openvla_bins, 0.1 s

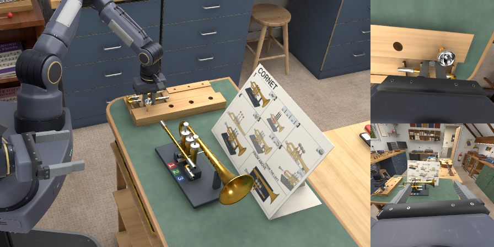R -248 57 1025, 88 -12 45, 45 51 -74, 110. L -134 -68 1745, -7 75 65, -92 19 -33, 16. Base. Camera 1130, 7 -75 -65

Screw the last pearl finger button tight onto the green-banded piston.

128 128 128 128 128 128 255 128 119 120 128 128 128 20 128 128 128
